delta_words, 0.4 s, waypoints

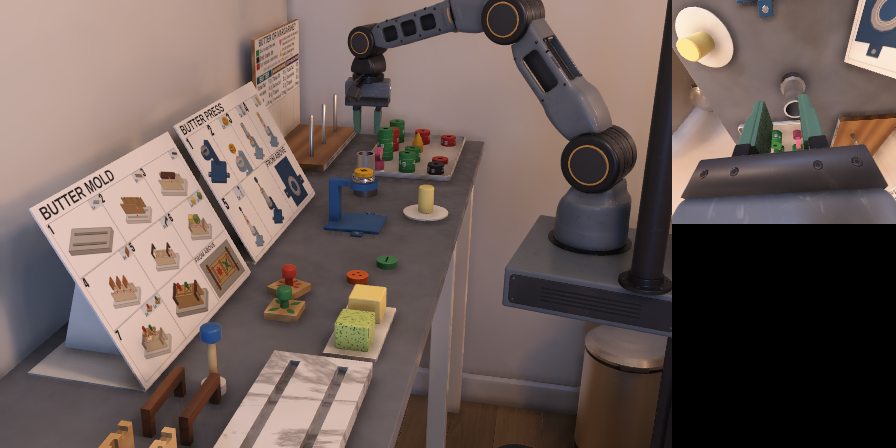R 70 476 1845, 0 100 0, -99 0 15, 32. Base. Camera 1538, 0 36 93, 100 0 0

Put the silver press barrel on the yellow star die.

R right 4 down 50 away 67 cw 2 open 34
